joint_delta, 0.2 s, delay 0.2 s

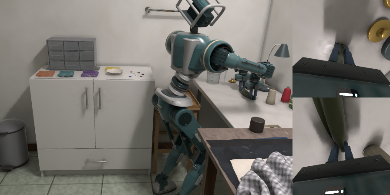R joints 75 15 -93 71 73 -78 -12, 533 -57 777, 8 -3 -100, 94 -32 9, 19. L joints 78 18 -97 57 -96 69 -68, 598 125 778, 10 -3 -99, 94 -33 10, 17. Torso joints 353. Base. Camera -887 -1383 1416, 38 86 -35, 92 -40 4

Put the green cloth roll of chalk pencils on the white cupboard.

R500500500500500500500495 L500500500500500500500495 B500500500
